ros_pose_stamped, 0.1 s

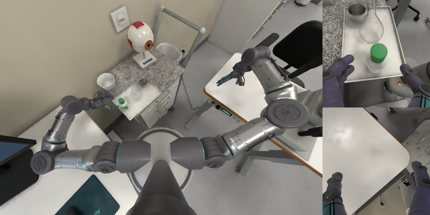R 339 -359 159, 0 0 -100, 0 100 0, 83, tips 0 -50 96, 8 49 97, -8 49 97. L 278 235 122, 38 -61 -70, -85 -53 0, 59, tips 0 37 96, 8 -33 97, -8 -33 97. Camera 36 -2 631, 36 -2 -93, -4 -100 0
right_pose: {position: {x: 0.3389, y: -0.3585, z: 0.1593}, orientation: {x: 0.000, y: 1.000, z: 0.000, w: 0.000}}
right_gripper: {position: 0.0832}
right_thumb: {thumb_x: 0.0000, thumb_y: -0.0498, thumb_z: 0.0961}
right_index: {index_x: 0.0076, index_y: 0.0490, index_z: 0.0969}
right_middle: {middle_x: -0.0076, middle_y: 0.0490, middle_z: 0.0969}
left_pose: {position: {x: 0.2780, y: 0.2348, z: 0.1221}, orientation: {x: 0.805, y: -0.447, z: 0.342, w: 0.189}}
left_gripper: {position: 0.0586}
left_thumb: {thumb_x: 0.0000, thumb_y: 0.0366, thumb_z: 0.0964}
left_index: {index_x: 0.0076, index_y: -0.0332, index_z: 0.0973}
left_middle: {middle_x: -0.0076, middle_y: -0.0334, middle_z: 0.0975}

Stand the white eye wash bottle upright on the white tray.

right_pose: {position: {x: 0.3390, y: -0.3586, z: 0.1593}, orientation: {x: 0.000, y: 1.000, z: 0.000, w: 0.000}}
left_pose: {position: {x: 0.2735, y: 0.2420, z: 0.1398}, orientation: {x: 0.805, y: -0.447, z: 0.341, w: 0.189}}
left_gripper: {position: 0.0787}
left_thumb: {thumb_x: 0.0000, thumb_y: 0.0476, thumb_z: 0.0954}
left_index: {index_x: 0.0076, index_y: -0.0452, index_z: 0.0963}
left_middle: {middle_x: -0.0076, middle_y: -0.0454, middle_z: 0.0965}
